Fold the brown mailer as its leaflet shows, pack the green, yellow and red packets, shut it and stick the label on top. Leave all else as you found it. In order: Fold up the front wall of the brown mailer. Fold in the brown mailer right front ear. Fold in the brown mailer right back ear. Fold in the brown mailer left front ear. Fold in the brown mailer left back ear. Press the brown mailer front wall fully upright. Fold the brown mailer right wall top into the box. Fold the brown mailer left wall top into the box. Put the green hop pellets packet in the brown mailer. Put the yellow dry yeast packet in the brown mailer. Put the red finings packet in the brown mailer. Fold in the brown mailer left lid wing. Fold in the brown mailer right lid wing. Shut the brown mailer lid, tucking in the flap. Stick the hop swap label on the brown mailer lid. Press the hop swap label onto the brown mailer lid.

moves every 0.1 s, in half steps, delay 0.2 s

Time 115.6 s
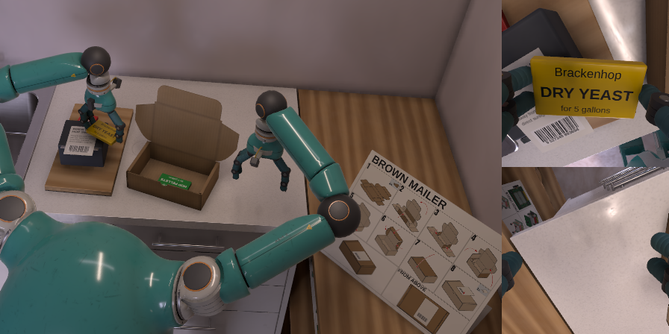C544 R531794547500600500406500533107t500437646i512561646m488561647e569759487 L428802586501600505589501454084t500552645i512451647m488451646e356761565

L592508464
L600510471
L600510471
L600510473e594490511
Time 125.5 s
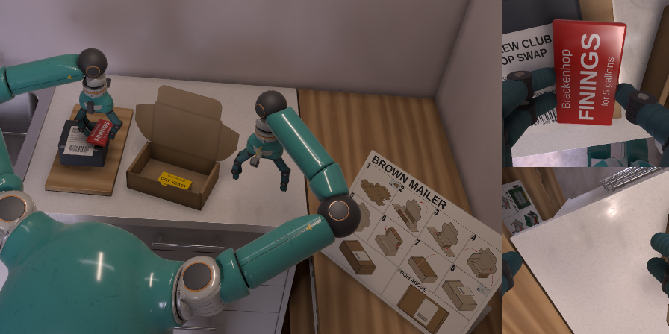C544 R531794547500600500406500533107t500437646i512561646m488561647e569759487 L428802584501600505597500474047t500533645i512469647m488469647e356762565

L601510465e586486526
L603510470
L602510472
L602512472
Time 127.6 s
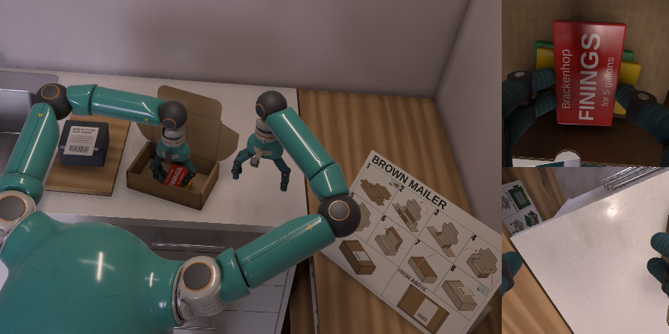C544 R531794547500600500406500533107t500437646i512561646m488561647e569759487 L475824571501600505596500473047t500533645i512469647m488469647e399768575

L500500500
Lt500492499i500506499m500506499
Lt500497500i500502500m500502500
Lt500501500i500499500m500499500
Lt500502500i500498500m500498500
Lt500503500i500497500m500496500
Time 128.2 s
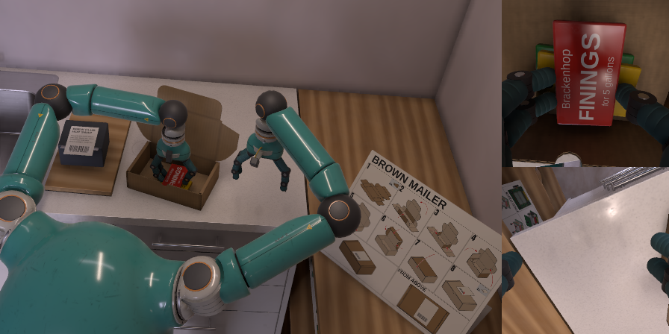C544 R531794547500600500406500533107t500437646i512561646m488561647e569759487 L475824571501600505596500473048t500534646i512468647m488469647e399768575

Lt500504500i500496500m500495500
Lt500506500i500493500m500491500
Lm500491500
Lm500493500
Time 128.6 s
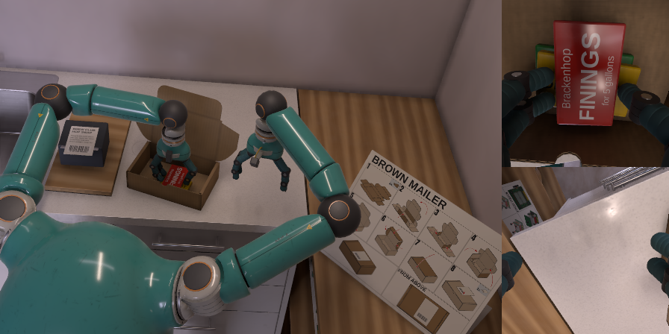C544 R531794547500600500406500533107t500437646i512561646m488561647e569759487 L475824571501600505596500473055t500538646i512465647m488465647e399768575

Lt500501500m500495500
L500494500m500499500
L494458493500502500500m500502500
L483420487500504500500m500503500
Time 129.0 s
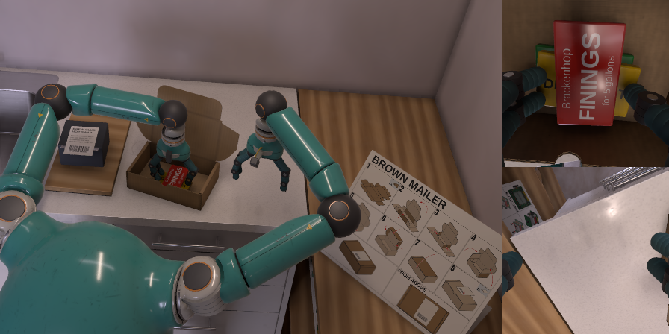C544 R531794547500600500406500533107t500437646i512561646m488561647e569759487 L475824571501600505596500473065t500541646i512460647m488457647e399767575

L461414490501510498500
R493502502 L439426497500514496500e433466490
R461508520 L419450512498514493500
R427516537 L406472525496514492500
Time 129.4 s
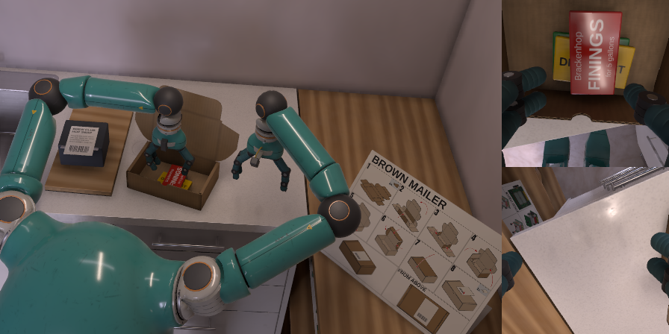C544 R531794546500600500406500533107t500437646i512561646m488561647e569759487 L469809569503600505595499468064t500541646i512460647m488459647e391760573

R410522546500498500500 L399482531497514490500
R410522546e455496569 L403484532498516489500
R411520544e448490566 L418486531504528484500
R411520544 L433490531508540478500
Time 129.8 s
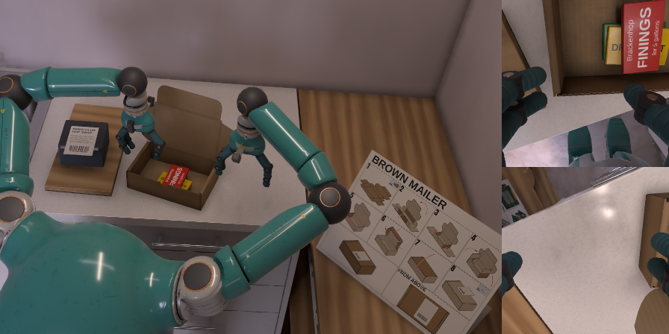C544 R515798554500600499405500532107t500437646i512561646m488561647e561758501 L449802574511599503590492458064t500541646i512460647m488460647e367762570

R411522544 L453494529512546473500
R412522542502498501500 L470498529515548471500
R410520541 L481500527517550470500
R409522539e427502554 L486502527520550469500e445516465
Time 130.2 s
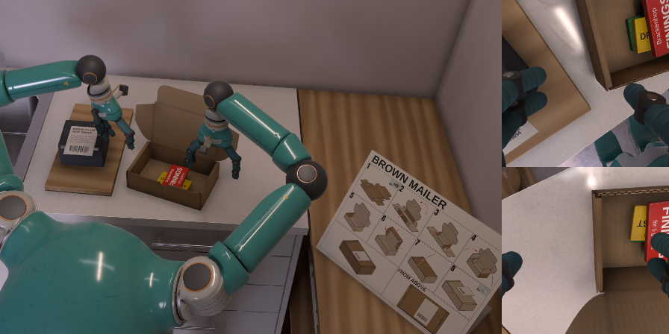C544 R496802564500600499405500532107t500437646i512561646m488561647e548758515 L436800581529596503571480433064t500541646i512460647m488460647e348767562

R417534535e432504545 L486502525519550471500
R429550529 L488502526517550470500
R457572518 L490502526517550470500
R485582507 L490504526518550468500
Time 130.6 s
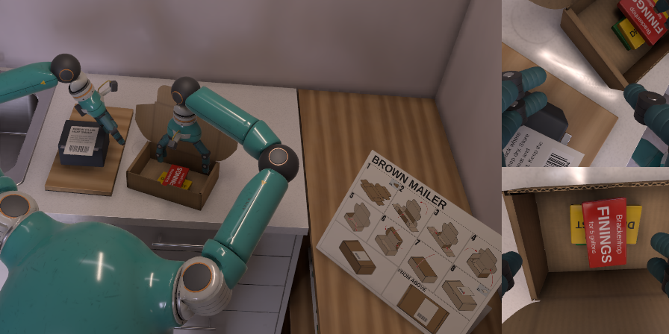C544 R477809572500600500405500531107t500437646i512561646m488561647e533760526 L434800586551586500536479409064t500541646i512460647m488460647e337771556

R498554499 L491502524518550468500
R501518498 L491502524519550471500
R500500500500500500500 L491502524520550469500
L494504523517546472500
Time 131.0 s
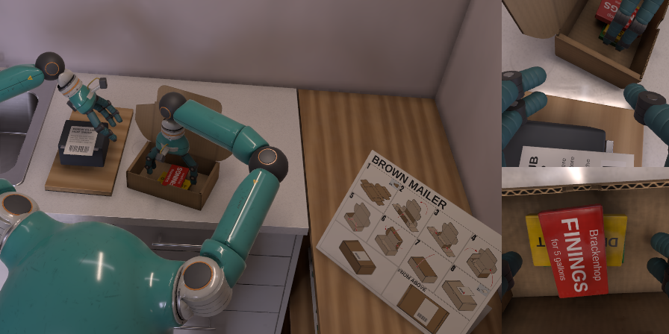C544 R473822573500600500405500531107t500437646i512561646m488561647e533766528 L432800592568572488496487401064t500541646i512460647m488460647e334776554

R500500500 L496504516511528483500
L500502506505510493500
hold
L499500497
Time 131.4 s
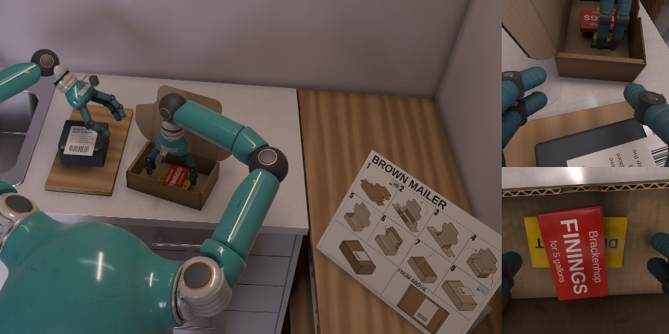C544 R473822574500600500405500531107t500437646i512561646m488561647e533766528 L431800596575561476469500405064t500541646i512460647m488460647e336780557

hold
hold
R500528500 L510504529t500492500i500508500m500508500
R500554500 L521508559t500498500i500501500m500501500
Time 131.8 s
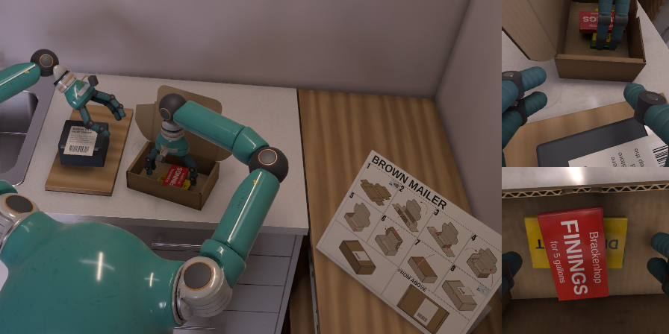C544 R473822573500600500405500531107t500437646i512561646m488561647e533766528 L431800595575561476469500405064t500541646i512460647m488460647e336780557

R502552501e503520503 L527512570t500495499i500504499m500504499e557514547
R500532500 L527510570t500495500i500505500m500505500e564510547
R501518498 L524508567500500500500t500495500i500505500m500505500e567510544
L528510564t500495500i500505500m500505500e567510538
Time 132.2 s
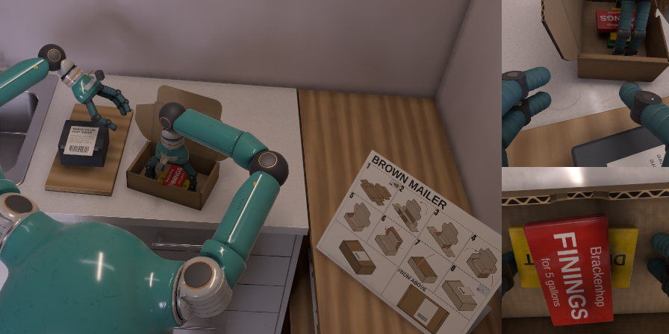C544 R473829573499600501405499531107t500437645i512561646m488561646e534770529 L436802609575561475468500405054t500536645i512465646m488465646e347784566

Rt500501500 L544506542t500499500i500501500m500501500e556506527
Rm500501500 L560508512t500495499i500504499m500503499e542502520
Ri500501500 L548506479t500498500i500502500m500503500
L526498458t500497500i500502500
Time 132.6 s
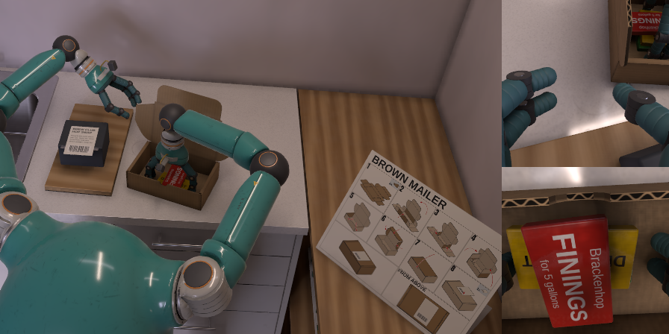C544 R473829573499600501405499531107t500436645i512561646m488561646e534770529 L444803618575561475468500405046t500532646i512469647m488468646e360785573

Ri500501501 L506498443t500501500
L498500435500500500500
Rt500502501m500501501 L511500436
L531500445t500503501
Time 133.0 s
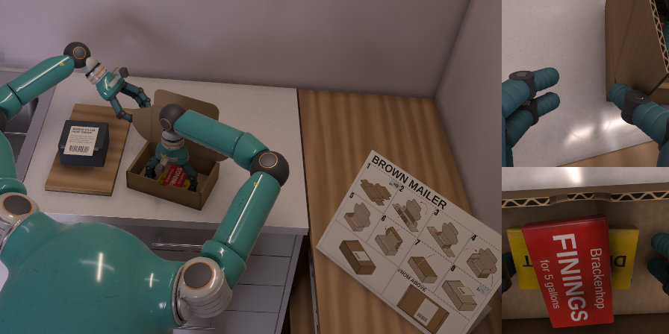C544 R473829573499600501405499531108t500436645i512561646m488561646e534770529 L448804608575562475469500405040t500528645i512471646m488471646e353785569

L552502464t500505501
L565506486
Rm500499500 L566512512t500505501
Rt500503501 L559514530t500503501
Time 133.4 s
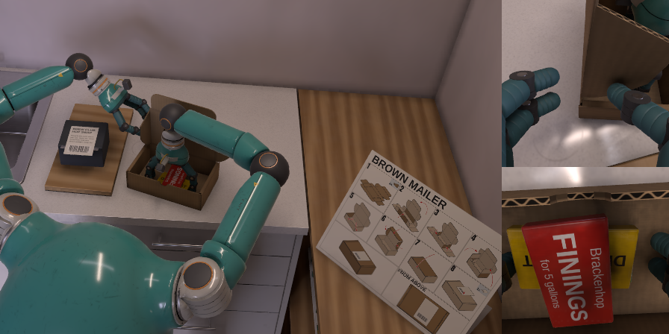C544 R473829573499600501405499531108t500437645i512561647m488562647e534770529 L456804598575562475468500405041t500529645i512471646m488471646e354785570

R500518500 L544510538e551502519
Ri500502500 L525504531
Rm500499500 L492494493t500498500
L462488454t500496500
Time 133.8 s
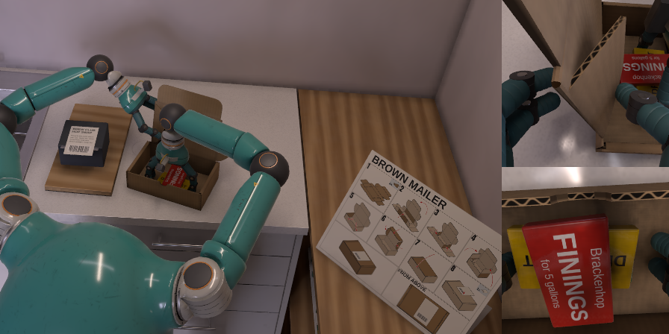C544 R473829573499600500405499531108t500437645i512561647m488562647e534769529 L467806603574562475468500405046t500534646i512471646m488471646e365786574

L434486448
Rt500503501m500498500 L420492462t500497499
L414494479
L417494488
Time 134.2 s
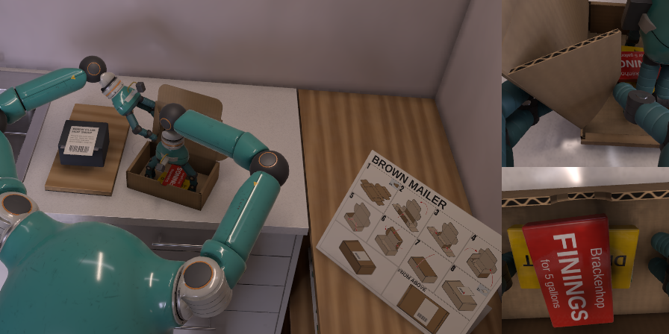C544 R473829573499600501405499531108t500437645i512561647m488562647e534769529 L457804595575562476469500405044t500531646i512470647m488471646e350784568

L446496495e463486473
hold
Rt500504501 L501500503
Ri500502499m500500499
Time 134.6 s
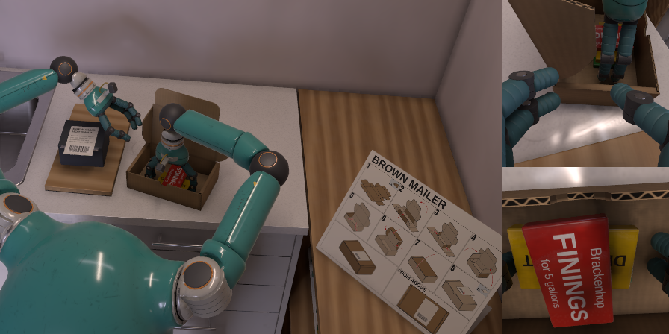C544 R473829573499600501405499531107t500437646i512561647m488561647e534769529 L443802593575562476469500405042t500530645i512471647m488471646e341782562

Rm500500499
Rm500500501
Ri500502500m500500501 L501502503
L500502504
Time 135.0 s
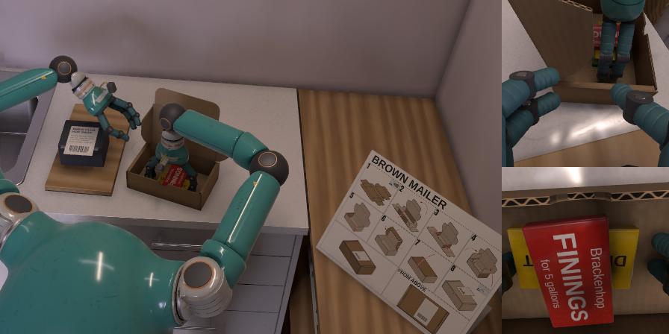C544 R473829573500600500405500531107t500437646i512562646m488561646e533769529 L443802593575562475469500405042t500530645i512471647m488471646e342782562

Rt500504501i500500501
Ri500499501
hold
Ri500498500
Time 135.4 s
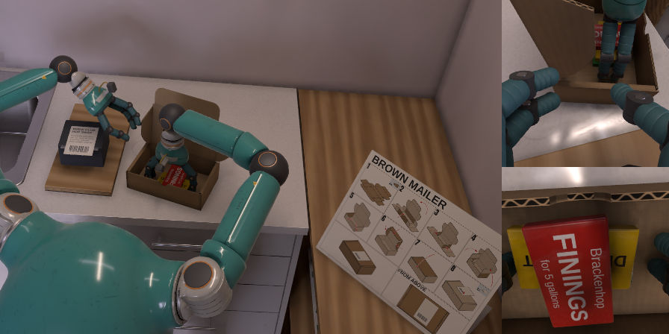C544 R473829573500600501405500531108t500437646i512563646m488561646e534769529 L443803593575562475468500405042t500530645i512471647m488471646e342782562

R502494501499506508500t500510500i500491500m500491500 L498500495495490507500t500509500i500492500m500491500
R504450500499514521500t500513500i500488500m500487500 L492496482489470519500t500517500i500483500m500483500
R508406496499520532500t500508500i500488500m500488500 L488490470484456526500t500524500i500476500m500476500
R514390490499522536500t500493500i500488500m500488500 L487488465483450530500t500524500i500475500m500475500
R532402482499524538500i500488500m500487500e566482448 L488492468480450531500t500518500m500482500
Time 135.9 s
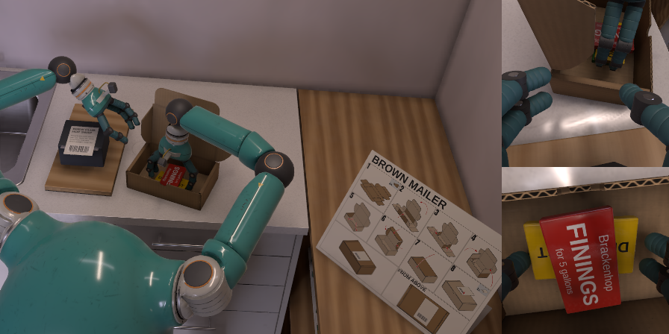C544 R473819573487599501409487540087t500447646i512553646m488550646e539767525 L441802590571569484488490401072t500545646i512456647m488456647e338777559

R560422477499524538500i500488500m500488500e583492431 L490494471481452529500
R583440473499524536500i500488500m500489500 L490494471481452529500
R597456470499522536500i500494500m500495500 L490490469481450529500t500501500
R602466472499522536500i500495500m500495500 L490494469480450531500i500499500e524468509
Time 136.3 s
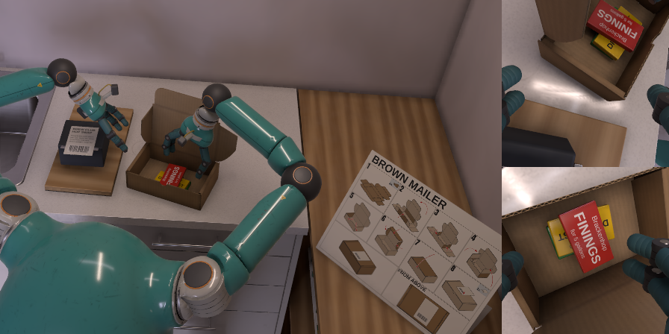C544 R484801569460592505425464555083t500438646i512539646m488537646e556766511 L438800583557582498527479406106t500562646i512440647m488439647e338771557

R605468477499522536500t500511500m500498500 L490494471480450531500e531470514
R596466499499524536500t500522500i500491499m500491499 L515498471485454529500
R581464534499524538500t500513500i500497500m500499500 L557510474493458525500
R564464569499524538500t500514499e503518503 L588520475499462521500
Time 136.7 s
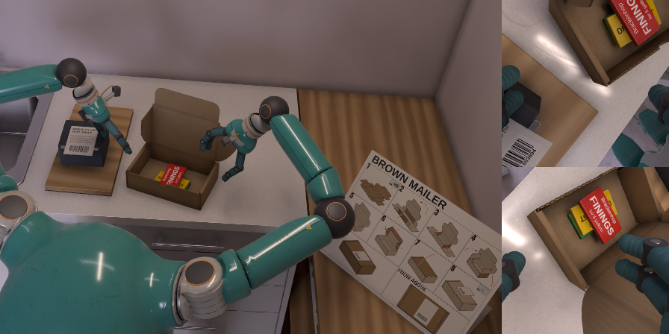C544 R508791566436575516451444567061t500452646i512531646m488530646e571772492 L439800576534594505567480429107t500563646i512439647m488439647e345766560

R546468588499522536500t500510500e489514530 L600522477499464521500
R507476584500516528500t500511499 L598520479499464521500
R458490568501510515500t500506499i500495499m500495499 L598522479501462520500
R445498544t500503500i500501500m500501500 L590532482502466518500
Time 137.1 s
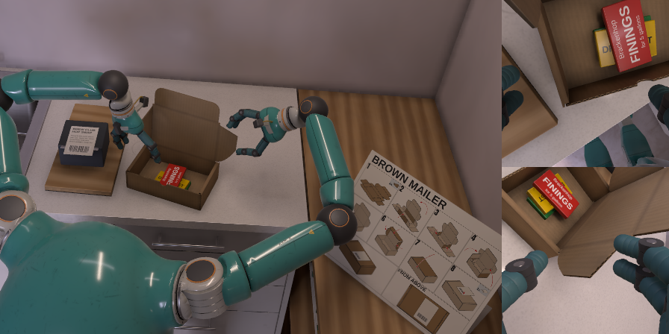C544 R515785581423559525474436572051t500463646i512531646m488532646e570775497 L457804572518598511584491447107t500563646i512439647m488439647e373760571

R467498520t500505500i500497500m500497500 L580546485500470517500e616498503
Rt500501501i500503501m500503501 L557566491500478511500e583510501
L527582497500490504500
Rt500499500m500502500 L504582500
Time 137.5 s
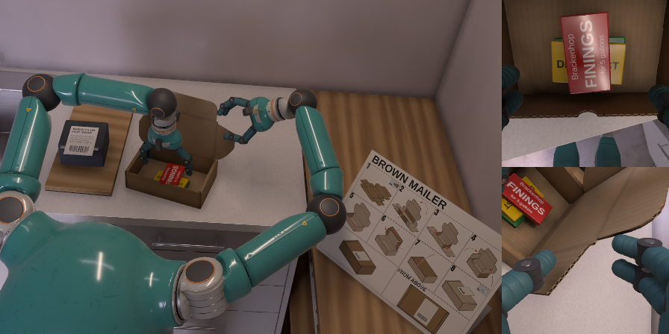C544 R507785587422557526477436573045t500468645i512530646m488530646e566776502 L473814569502599514594502467107t500563646i512439647m488439647e398760572

L498574499
Ri500501500 L498552499
L500530500
L500516500
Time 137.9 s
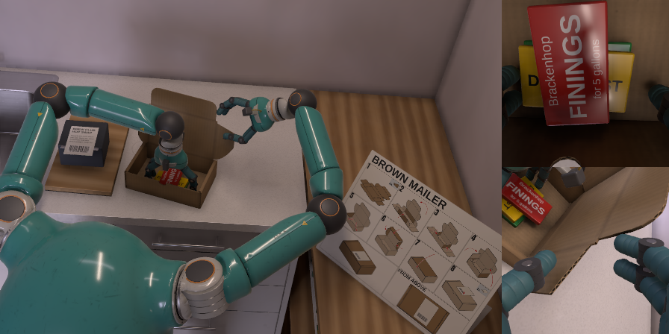C544 R507784587423557526477435573048t500467645i512532647m488532647e567776502 L474829569502599514595502468107t500563646i512439647m488438647e399767575

L498522499
L498524499m500501500
hold
hold
Lt500501500m500502501
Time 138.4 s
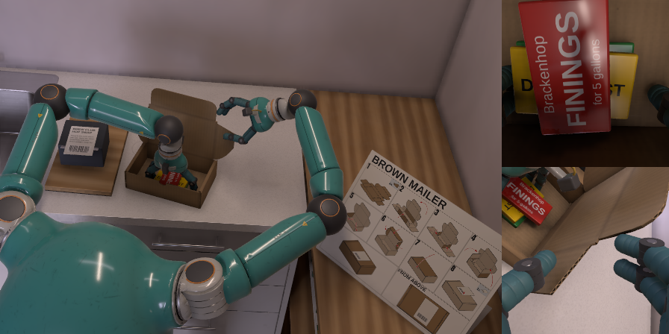C544 R507784587423557526477435573048t500467645i512532647m488532647e567776502 L474830569503599514595501468107t500562645i512438647m488437646e399768575

hold
R503500503 Lm500503502
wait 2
Lm500503502
Lm500504502
R494500504
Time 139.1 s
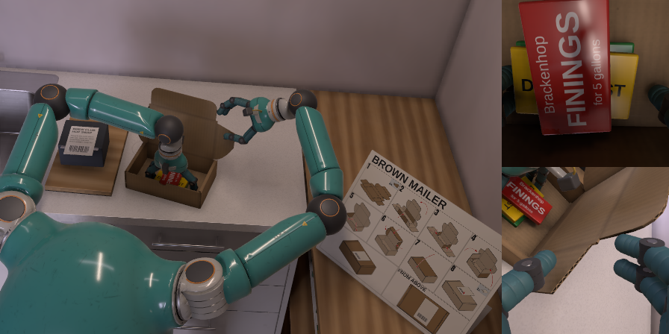C544 R507784587423557526477435573048t500467645i512532647m488532647e567776502 L474830569503599514595502468107t500562645i512438647m488437646e399768575

R460500521502494501500e481492529
R427500537507486498500
R436500528520480492500 L497524501
R467498507531474490500 Lt500502501m500505502
R488496491538472491500
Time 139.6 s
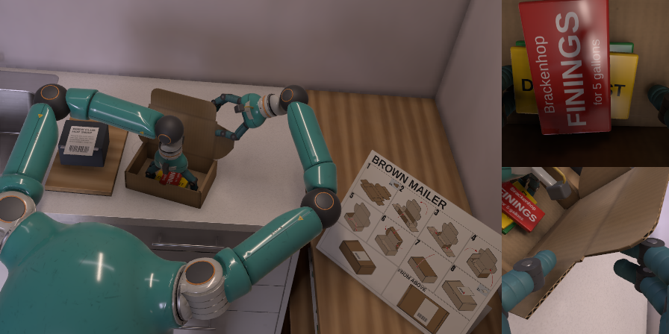C544 R497784592421557523471433568048t500467645i512532647m488532647e561775510 L474830569503599514595502468107t500562645i512438647m488437647e399768575

R492498486540472489500 Lm500505501
R492498482541472487500 Lt500502500
R491498479539470487500t500502500e512506485 Lt500498500i500502500m500503501
R493498485540470489500e507502492 Lt500493501i500505501m500505502
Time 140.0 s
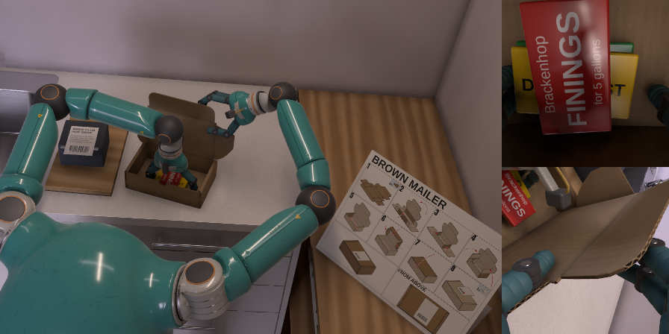C544 R494783589421557523454421540050t500465645i512532647m488532647e562778509 L474830569503599514595501468107t500562646i512438647m488438647e399768575

R497500490540470489500t500504500 Lt500490501i500508501m500508502
R498508495541468487500i500496499 Lt500492501i500506501m500507501
R498520493539470487500t500506499i500495499 Lt500494501i500503500m500507501
R498532493538470489500t500505499i500493499 Lt500496501i500500499m500507501
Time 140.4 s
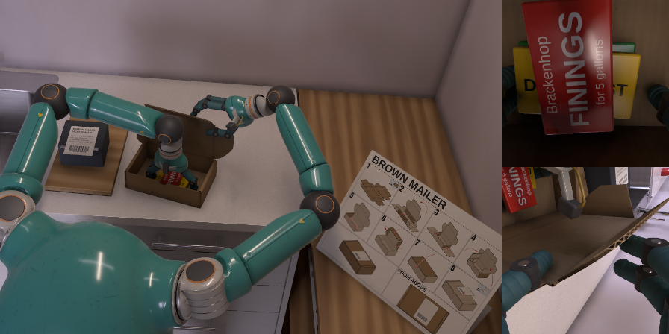C544 R493783585421557524443418506053t500464646i512536647m488532647e564779507 L475830569503599514595501469104t500561646i512443647m488436646e399767575

R498546493534472489500i500492499 Li500499500m500506502
R500556496522480491500i500492499 Lt500498501i500497500
R500556500512490496500t500499501i500492499e510524491 Lt500499500m500504501
R499554502500500500500t500498501i500492499 Li500498500
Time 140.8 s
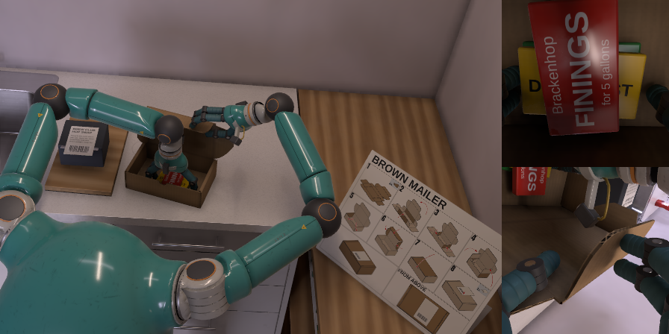C544 R492789583421557523438426474046t500470645i512535647m488532647e566785505 L475830569504599514595501469104t500561646i512443647m488436646e399767575

R501550503490504503500t500498501i500493499 Lt500500501
R501534503491504501500t500498500i500499500m500496500 Lt500500501i500499500
Rt500498500i500503501m500494500
Ri500504501m500493500 Lm500503501
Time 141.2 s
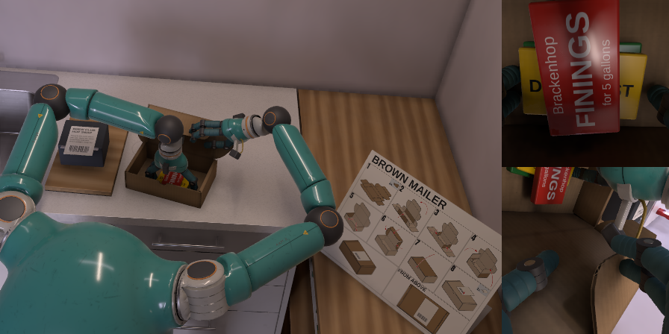C544 R492798583421557523439425474046t500469646i512527646m488537647e567789504 L474830569504599514595501469106t500562645i512441647m488437645e398768575

Ri500504501m500493500 Li500499499
Ri500502500m500492500
R504506501t500497500i500504500m500494500
R521490478491506501500m500495499 Li500499500
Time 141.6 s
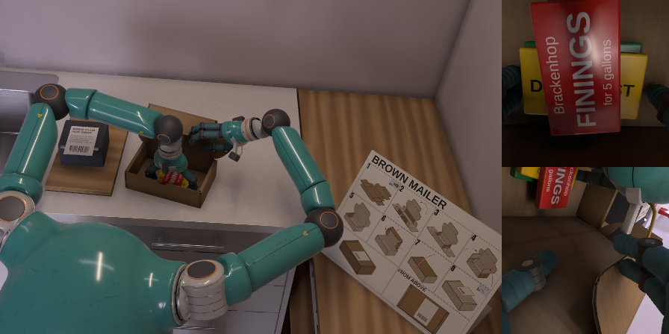C544 R492799582421557523438425475049t500467646i512532647m488535647e567789504 L474830569504599514595501468106t500562646i512440647m488437645e398768575

R545470448482512504500m500495499
R555468439469522508500
R551482444457532512500m500501500e531472433
R546494455452536514500m500503500e525474439
